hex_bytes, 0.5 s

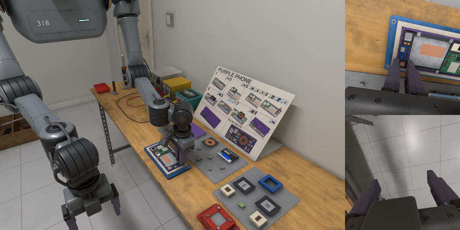R -198 504 318, 0 100 0, -85 0 -53, 94. L 31 567 604, -1 100 1, -55 -1 84, 15. Base. Camera 603, 0 52 86, 100 1 0

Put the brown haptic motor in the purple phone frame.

80080080080080080000084D82E7C74827FB802FFE800800800
